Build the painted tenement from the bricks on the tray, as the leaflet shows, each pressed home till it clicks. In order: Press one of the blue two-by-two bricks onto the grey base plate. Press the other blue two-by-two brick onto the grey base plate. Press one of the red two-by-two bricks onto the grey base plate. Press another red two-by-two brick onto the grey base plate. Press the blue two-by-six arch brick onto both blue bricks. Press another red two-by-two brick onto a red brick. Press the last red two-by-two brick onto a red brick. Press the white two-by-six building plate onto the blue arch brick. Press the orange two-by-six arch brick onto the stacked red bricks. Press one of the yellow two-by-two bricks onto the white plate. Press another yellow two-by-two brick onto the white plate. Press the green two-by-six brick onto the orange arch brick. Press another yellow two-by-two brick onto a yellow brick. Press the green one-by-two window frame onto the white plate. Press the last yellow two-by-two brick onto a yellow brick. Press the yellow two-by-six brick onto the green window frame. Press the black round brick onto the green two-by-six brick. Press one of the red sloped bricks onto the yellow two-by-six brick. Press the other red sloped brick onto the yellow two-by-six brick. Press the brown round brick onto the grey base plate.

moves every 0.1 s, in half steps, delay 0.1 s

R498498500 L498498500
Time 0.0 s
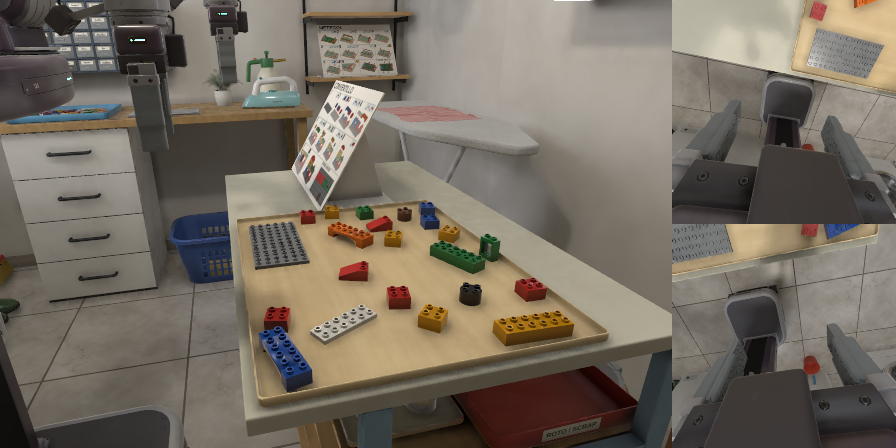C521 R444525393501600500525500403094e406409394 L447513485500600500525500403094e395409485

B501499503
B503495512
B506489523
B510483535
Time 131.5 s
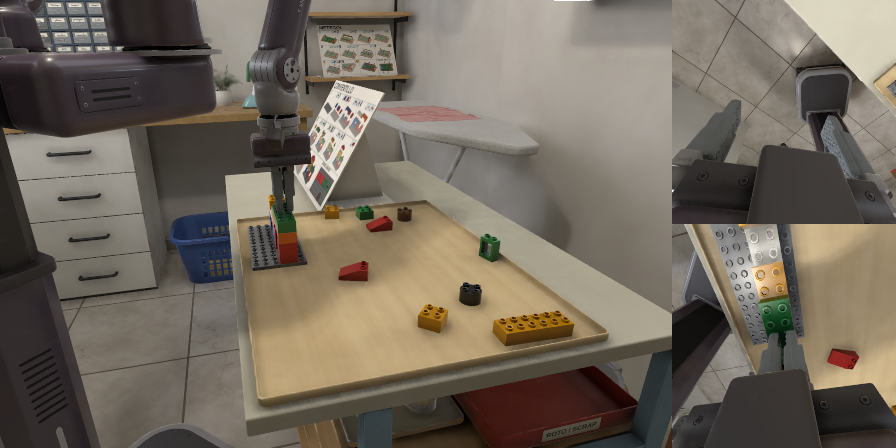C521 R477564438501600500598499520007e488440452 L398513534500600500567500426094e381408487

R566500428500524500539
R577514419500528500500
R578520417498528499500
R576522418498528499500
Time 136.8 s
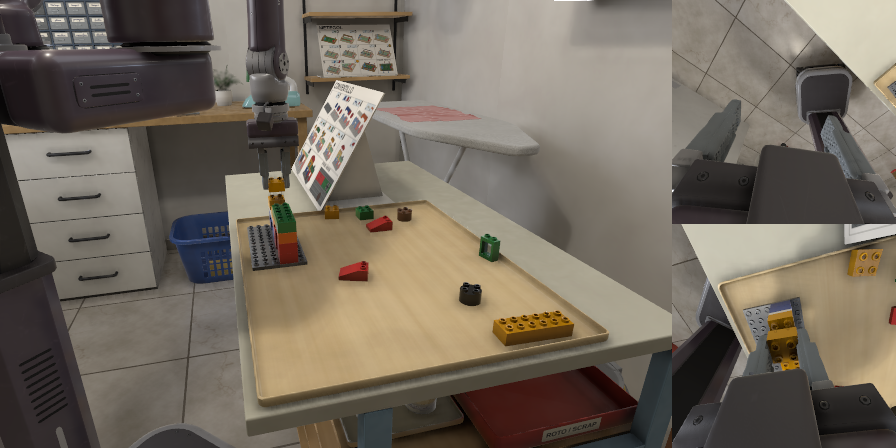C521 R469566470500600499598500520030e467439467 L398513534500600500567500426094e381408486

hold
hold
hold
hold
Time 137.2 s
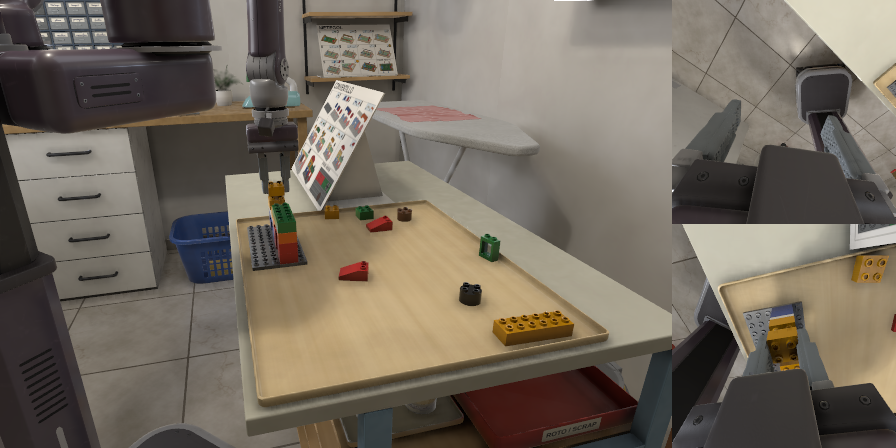C521 R469566470500600500598500521030e467439467 L398513534500600500567500426094e381408486

R501500498
R502500497
hold
R501498498
hold
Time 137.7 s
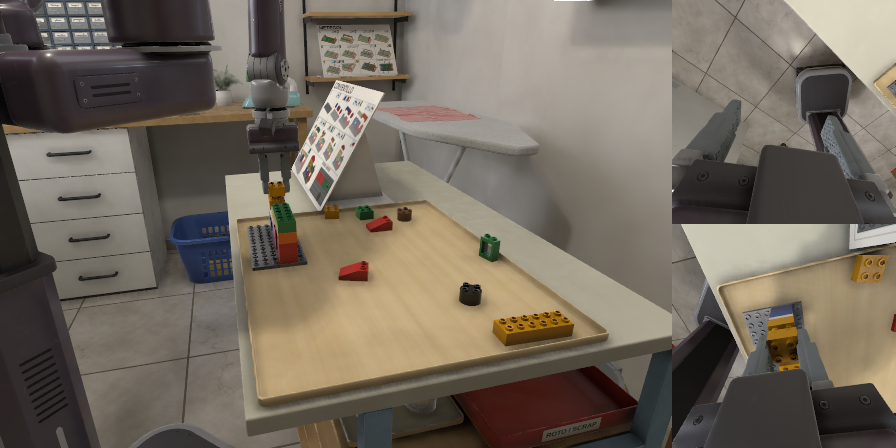C521 R469566470500600500598500521030e468439467 L398513534500600500567500426094e381408487

hold
R498504499
R496508500
R497506498502498501500
R500502496
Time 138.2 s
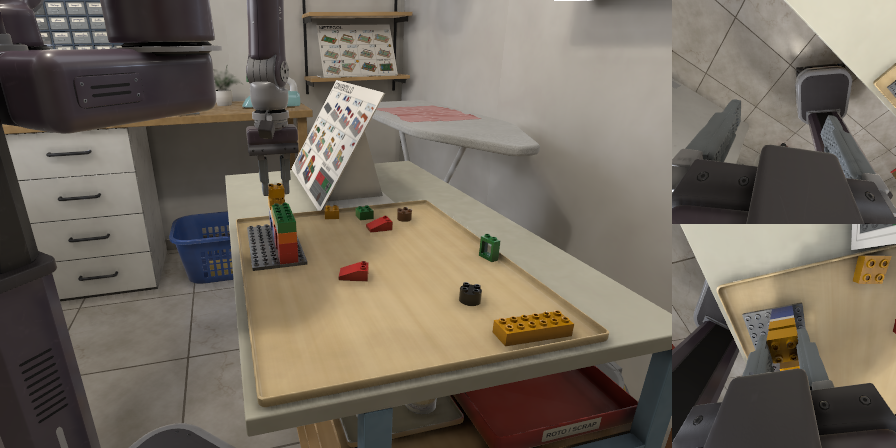C521 R469567470500600500598500521030e467440467 L398513534500600500567500426094e381408487

R502500497500500500500
R503500499
R501500503
R498500503
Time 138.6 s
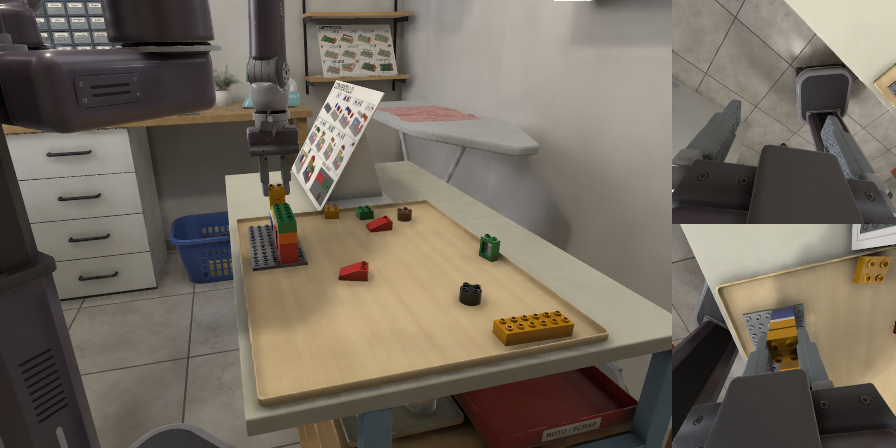C521 R469568470500600500598500521030e468440467 L398513534500600500567500426094e381408487

R494500498
R494500494
R498500492
R504502493
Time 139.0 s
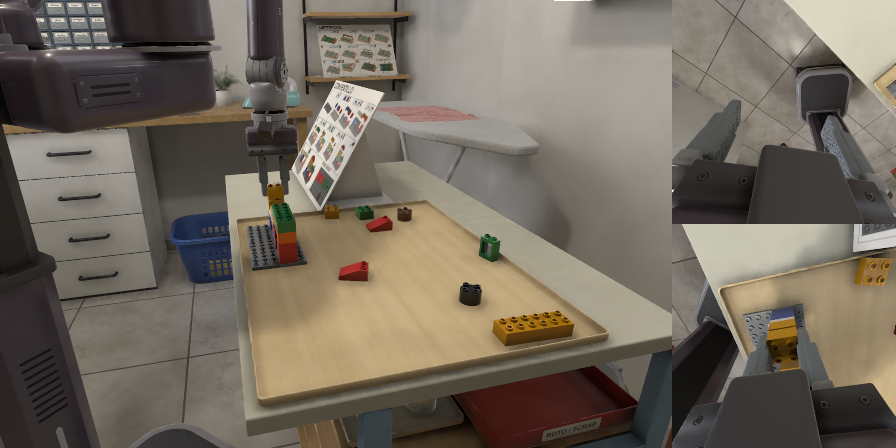C521 R468568470500600500598500521030e467440467 L398513534500600500567500426094e381408487

R504506498
R500512500
R500516500
R500514500
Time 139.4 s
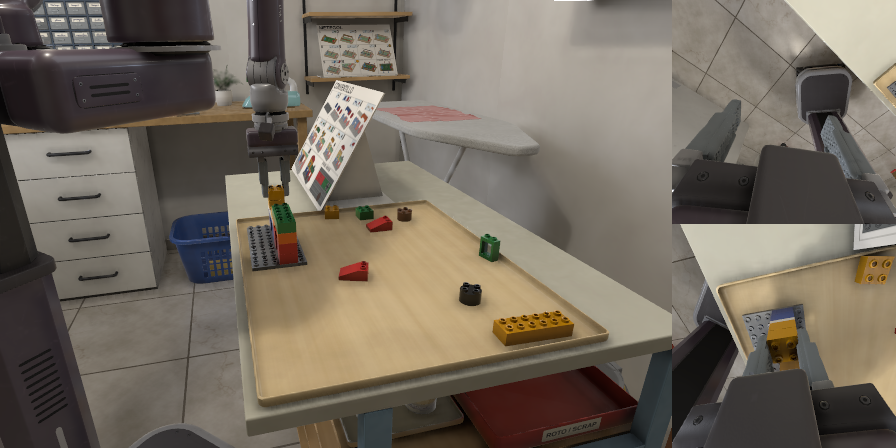C521 R468568470500600500598500521030e468441467 L398513534500600500567500426094e381408487

R500506500
R500500500500500500510
R500498500500500500508
hold
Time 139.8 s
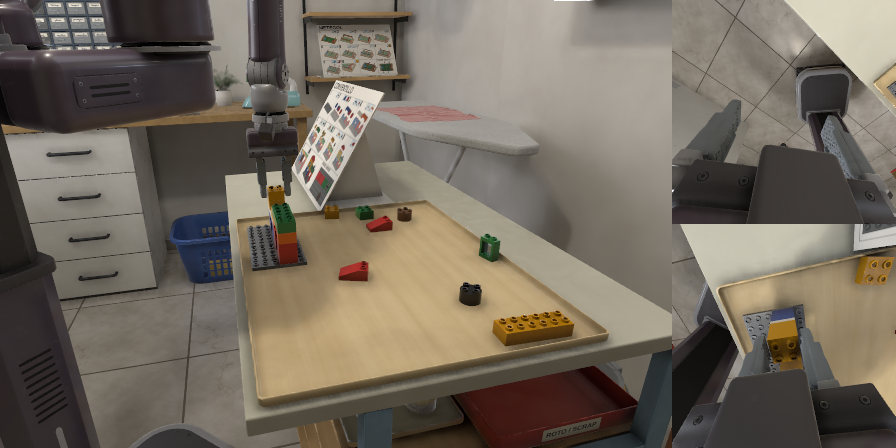C521 R468568470500600500598500521040e468441467 L398513534500600500567500426094e381408487

hold
hold
hold
hold
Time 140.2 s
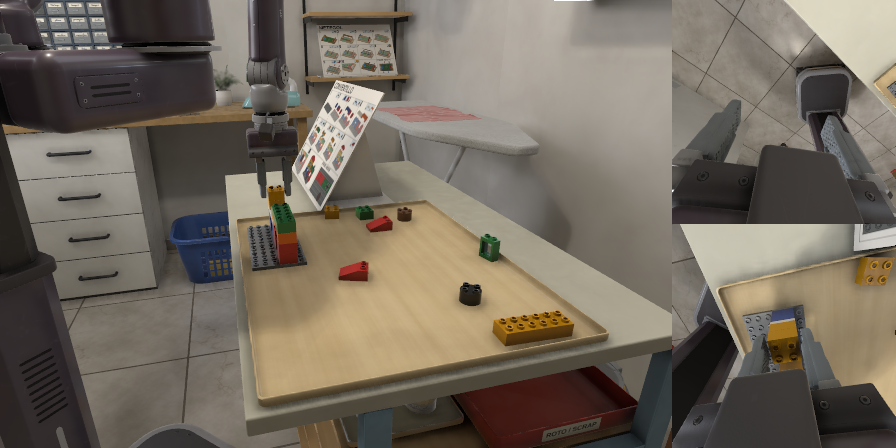C521 R468568470500600500598500521038e467441467 L398513534500600500567500426094e381408486

R504472498
R510444495500498500491
R537438483500496500500
R569448470500494500500
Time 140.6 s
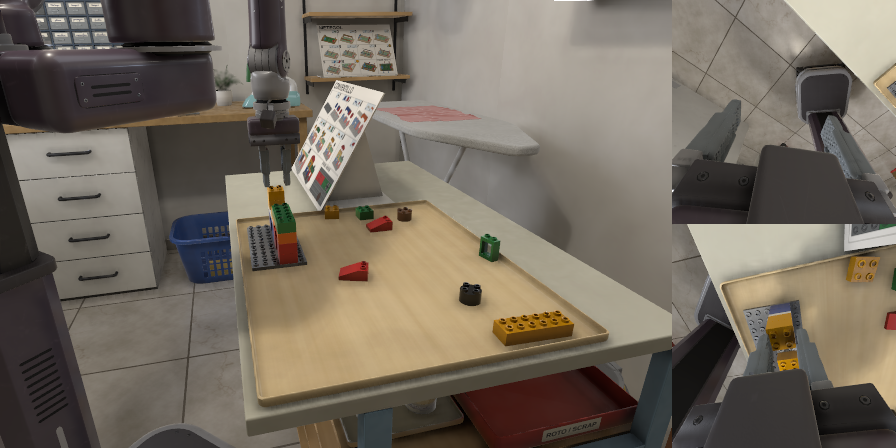C521 R472560469500600500597500523029e470433463 L398513534500600500567500426094e381408487

R593470462500494500500
R601492460500494500500
R606506460500494500500
R607510461500494500500
